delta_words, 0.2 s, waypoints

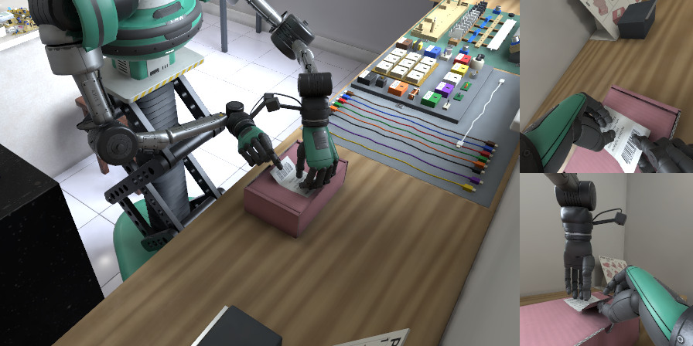R 59 675 782, 61 47 -63, -16 -71 -69, 4, tips 16 35 124, 15 64 125, 6 44 74, -10 40 66, -22 40 59. L 113 681 742, -19 97 17, -36 -23 91, 12, tips 15 -33 124, 21 -59 125, 4 -59 124, -13 -61 121, -28 -63 109. Base. Camera 1535, 1 67 75, 100 -2 0

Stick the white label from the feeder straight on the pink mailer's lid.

R right 2 ccw 1 tipleft 1 open 10t502489500i500501501m500500499r500500500l500500499 L right 1 down 13 away 2 tipaway 1 tipleft 1 open 12t500499500i501491502m500485505r499494503l500499500 B500500500
